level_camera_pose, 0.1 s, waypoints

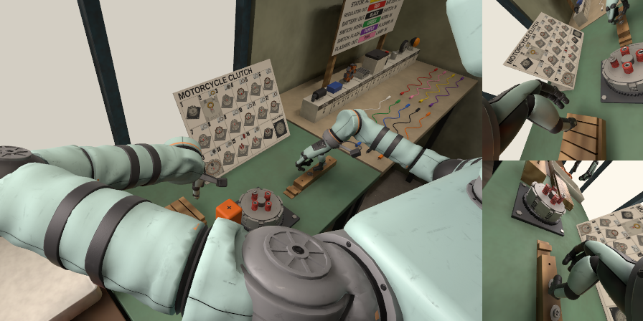R 253 655 728, 0 100 -1, -100 0 -8, 14, tips 14 21 91, 14 58 92, 5 37 62. L -76 558 535, 0 100 0, -1 0 -100, 28, tips 13 -19 104, 20 -59 106, 6 -59 105. Base. Camera 709, 4 65 76, 100 -6 0
R563664432500600499400500492014t500500500i500500500m500500500 L481640384500600500499500400028t500500500i500500500m500500500 B500500500

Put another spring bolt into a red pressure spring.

R565665435501600500400501493014 L481639384500600500499500400029t500501500
